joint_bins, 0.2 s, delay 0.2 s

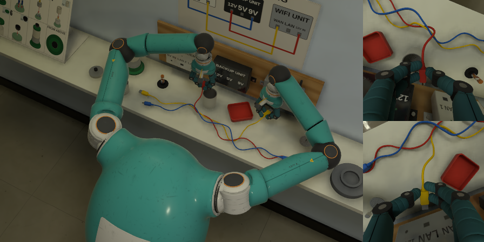R joints 101 66 -49 104 95 -103 -10, 513 -185 110, 3 7 -100, 32 94 8, 7, tips 0 -13 145, 12 9 146, -12 14 146. L joints 118 52 -63 98 97 -102 -2, 510 77 135, 5 0 -100, -26 97 -1, 5, tips 0 11 145, 12 -10 146, -12 -12 147. Torso joints 368. Base. Camera -583 -409 1567, 51 27 -81, 47 -88 0

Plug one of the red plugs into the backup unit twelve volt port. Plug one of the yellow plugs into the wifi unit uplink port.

130 122 128 120 127 127 104 0 128 128 128 128 128 128 128 128 128 125 122 126 121 123 132 101 0 128 128 128 128 128 128 128 128 128 128 128 128 128
